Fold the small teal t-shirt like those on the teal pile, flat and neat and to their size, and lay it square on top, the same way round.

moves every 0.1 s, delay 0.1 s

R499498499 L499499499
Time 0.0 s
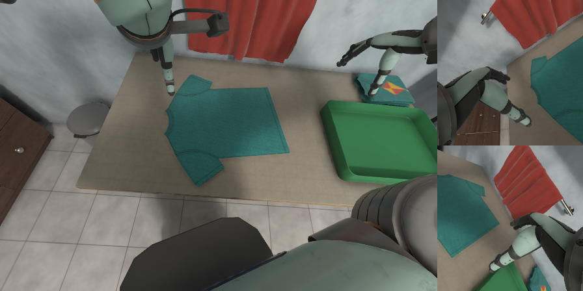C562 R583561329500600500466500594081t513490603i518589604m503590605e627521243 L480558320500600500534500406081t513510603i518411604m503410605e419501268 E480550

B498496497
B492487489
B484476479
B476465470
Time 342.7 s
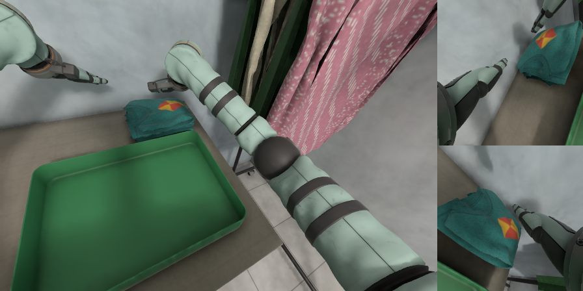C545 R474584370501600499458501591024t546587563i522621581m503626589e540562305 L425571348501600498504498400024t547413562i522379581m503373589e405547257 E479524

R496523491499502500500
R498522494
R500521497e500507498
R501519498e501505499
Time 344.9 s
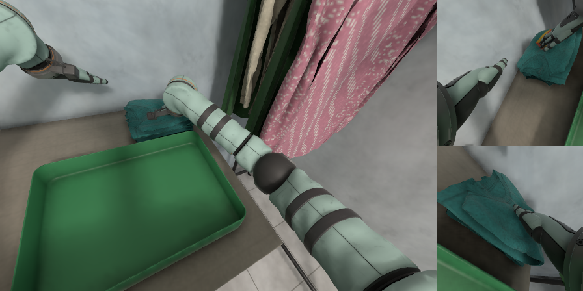C545 R472601368500600500460500592027t546587563i523621581m504632580e541572303 L425571348501600498504498400025t547413562i522379581m503373588e405547257 E479524

R501491499
R501485499m500493509
R501482498498500499500 Lm500498497
R504483498i500501499
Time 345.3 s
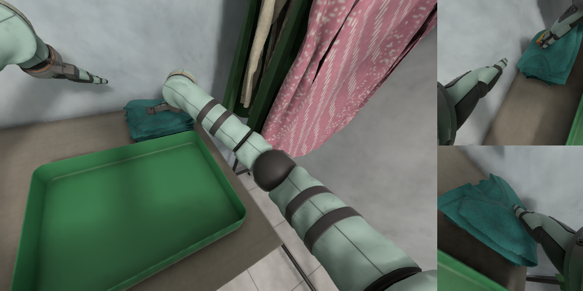C545 R473596367501600498460502592023t546587563i522618583m504626589e541569303 L426571348501600498504498400025t547413562i522379581m503373588e405547257 E479524

R510489498499499499500m499500500
R514494499i500502498m500503497
R516496500499499500500m500504496 Lm500498497
R516496500498499500500
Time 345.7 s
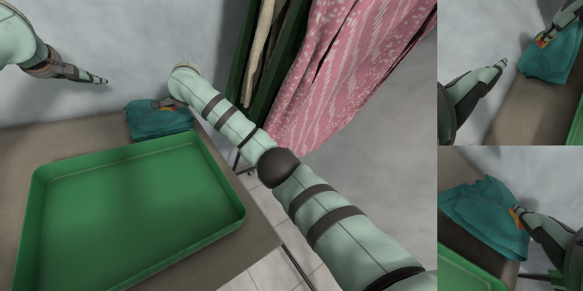C545 R478593367501600497458503591024t546587563i523620581m504627588e544569304 L425571348501600498504498400025t547413562i522379581m503373588e405547257 E479524

R517496500499499499500m500502498
R513500499499499499500
R507510499
R502518499
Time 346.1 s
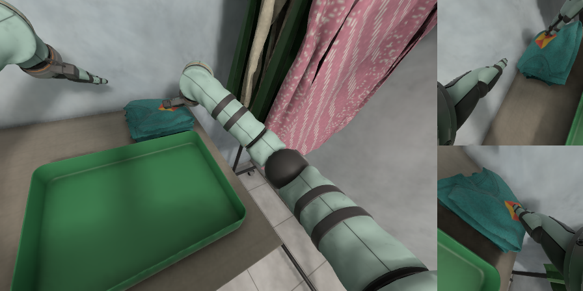C545 R483594368502600496457505590025t546587563i523620581m504629586e548571304 L425570348501600498504498400024t547413562i522379581m503373589e405547257 E479524

R500518498
R500513498
R501509499
R501507499i500499501m500497503
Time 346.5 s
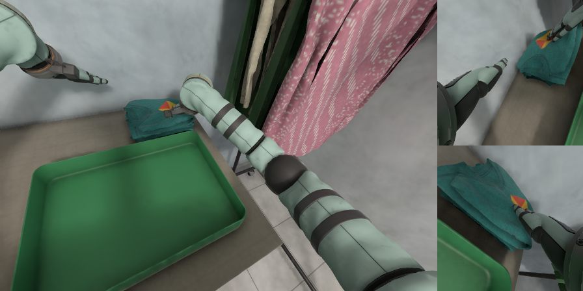C545 R482600368502600497457504590027t546587563i522622580m504632582e549573304 L425570348501600498504498400024t547413562i522379581m503373589e405547257 E479524

R500506500
Ri500498503m500495505 L500500501
Rm500494506
Ri501497504m501494507
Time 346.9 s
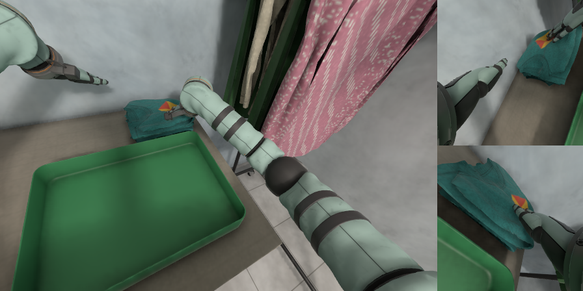C545 R482601368501600498457502590028t546587563i522622579m503632581e549574304 L425571348501600498504498400024t547413562i522379581m503373589e405548258 E479524

Rm501493508
Ri501496504
Rm501492509
Ri501496504m501492510
Rm501491510
R501501499m501491510
R501495499i501497504m501490510
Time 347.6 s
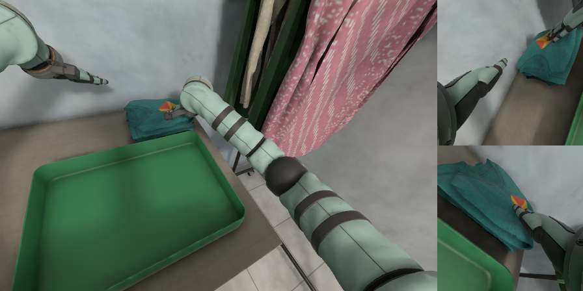C545 R482600368501600499457501591026t546587563i522621581m504630583e549574304 L425571348501600498504498400024t547413562i522379581m503373589e405548258 E479524

R501489499i501497504m500491510
R502482498m500492509
R502477497
R501473498i500501498m500498502
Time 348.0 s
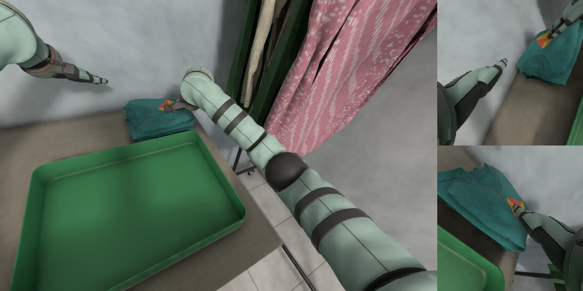C545 R483595368502600496458504590021t546587563i523618585m504623592e549572304 L425571348501600498504498400025t547413562i522379581m503373588e405547257 E479524

R500472499499499500500i499502497m500503497
R500472501i499503497m500505495
R500471504500499500500m500506494
R500471506501498500500m500504495
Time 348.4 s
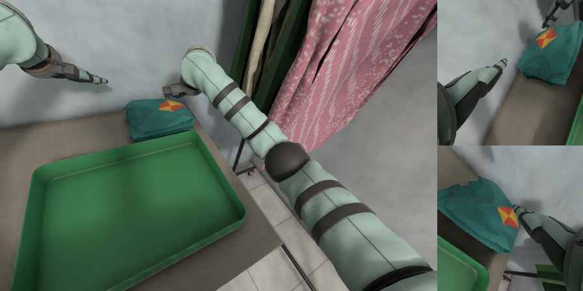C545 R483582369502600496456505590024t546587563i523621581m504626589e546563306 L425571348501600498504498400025t547413562i522379581m503373588e405547257 E479524

R499471506502498501500
R499472506
R499473506502499501500m500501499
R498475506
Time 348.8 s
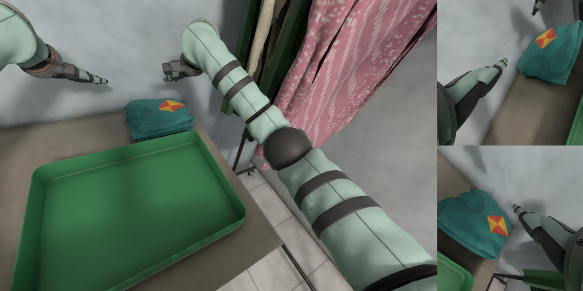C545 R482570373501600498454502589025t546587563i522621581m504628586e543555307 L425571348501600498504498400025t547413562i522379581m503373588e405547257 E479524

R498477507502499501500
R498480507502499501500
R498482506502500501500
R498485505502500501500
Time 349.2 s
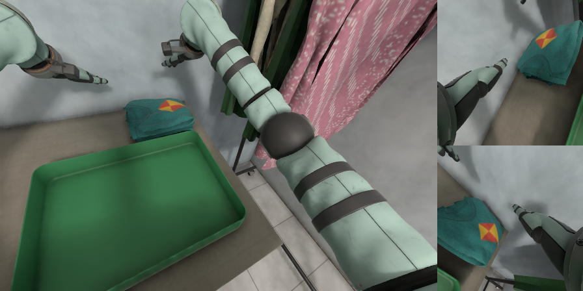C545 R481561376500600500453500588025t546587563i522621581m504629585e538547306 L425571348501600498504498400025t547413562i522379581m503373588e405547257 E479524

R499489503
R500494500
R501498498501500500500
hold
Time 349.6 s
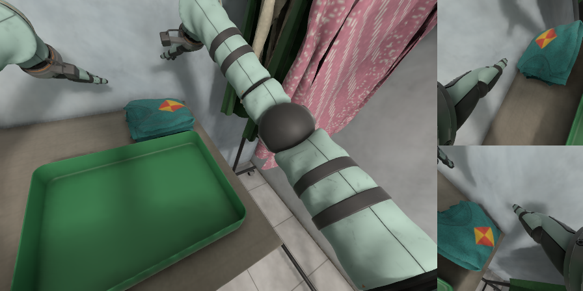C545 R480559378499600501453499588025t546587563i522621581m504629585e537543306 L425571348501600498504498400025t547413562i522379581m503373588e405547257 E479524

hold
R499496492 L499495492
R498494486 L498491486500499500500
R497493481 L496489482
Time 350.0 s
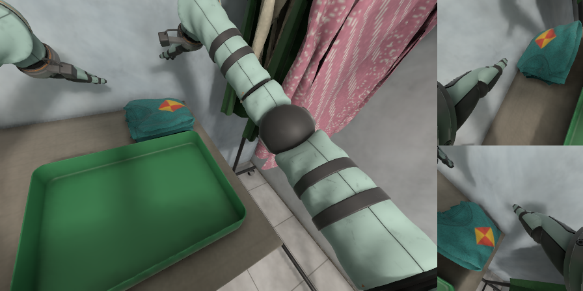C545 R479558376499600502453498588025t546587563i522621581m504629585e537544306 L425570346500600498504498400025t547413562i522379581m503373588e404547256 E479524

R497493479 L496488479
R496492477 L495486477500499500500m500498497
R495491476499500500500 L495485475
R495490474e501501501 L495484473500499500500
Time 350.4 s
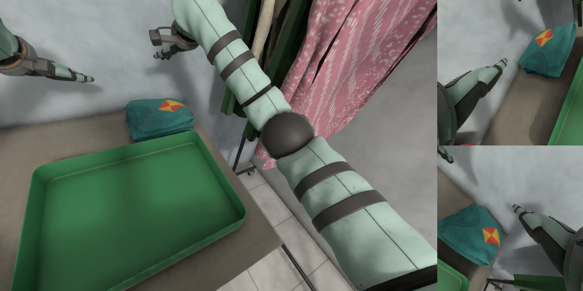C545 R477555366499600502453498588025t546587563i522621582m504629585e540549306 L423564336500600499506499400025t547413562i522379581m503373588e395545249 E479524

R495490473 L494483472
R495490472 L494483471m500498497
R494490472 L493483471500499500500
R494490472 L493483471
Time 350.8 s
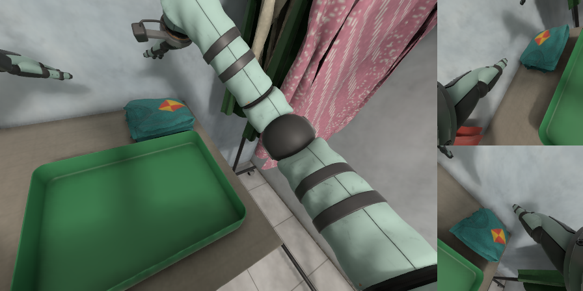C545 R475551356499600502453498588025t546587563i522621582m504629585e541550307 L420558325500600500507500400025t547413562i522379581m503373588e389542242 E479524

R495489473499500499500 L494483472500499500500
R496490474 L495483473
R496491475499500500500 L495484475
R496491478 L495486477
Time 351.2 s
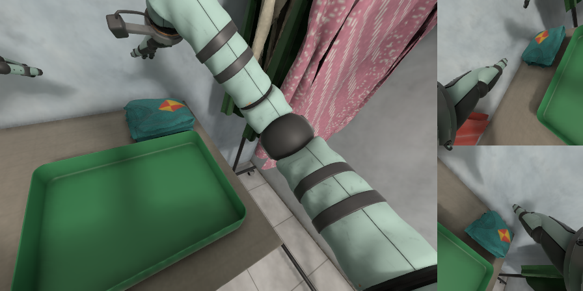C545 R472547344500600501453499588025t546587563i522621582m504629585e540549307 L417550312500600501508501400024t547413562i522379581m503373589e383537231 E479524

R496491480 L496487479500499500500
R497492482 L497488482
R498494485 L498490485
R500496492 L500494492
